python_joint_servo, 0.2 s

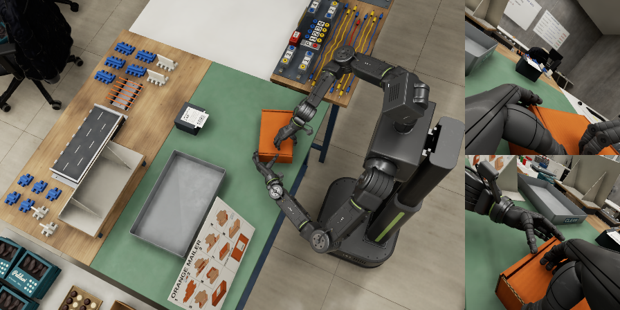R joints 69 30 -92 109 49 -50 58, 454 40 91, -17 20 -97, 82 58 -2, 59, tips 12 3 104, 18 76 105, 3 75 105, -10 73 102, -23 77 91. L joints 18 43 -45 92 -25 13 151, 523 103 78, 12 -98 -17, -99 -12 0, 81, tips 19 6 104, 18 -89 104, 3 -89 105, -11 -90 102, -24 -88 86. Torso joints 783. Base. Camera 213 857 1853, 23 -35 -91, -92 -39 -8
right.servo_j([1.201, 0.529, -1.602, 1.895, 0.848, -0.877, 1.007])
right.gripper.move(0.059)
right.move_thumb(0.012, 0.003, 0.104)
right.move_index(0.018, 0.076, 0.105)
right.move_middle(0.003, 0.075, 0.105)
right.move_ring(-0.010, 0.073, 0.102)
right.move_little(-0.023, 0.077, 0.091)
left.servo_j([0.307, 0.752, -0.786, 1.610, -0.437, 0.222, 2.628])
left.gripper.move(0.081)
left.move_thumb(0.019, 0.006, 0.104)
left.move_index(0.018, -0.089, 0.104)
left.move_middle(0.003, -0.089, 0.105)
left.move_ring(-0.011, -0.090, 0.102)
left.move_little(-0.024, -0.088, 0.086)
torso.move(0.783)
base.move(0.000, 0.000, 0.000)

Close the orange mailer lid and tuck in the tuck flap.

right.servo_j([1.198, 0.527, -1.604, 1.891, 0.855, -0.876, 1.004])
right.move_ring(-0.010, 0.075, 0.103)
left.servo_j([0.302, 0.747, -0.777, 1.597, -0.441, 0.239, 2.616])
left.gripper.move(0.080)
left.move_thumb(0.010, 0.007, 0.103)
left.move_middle(0.004, -0.089, 0.105)
left.move_ring(-0.010, -0.089, 0.102)
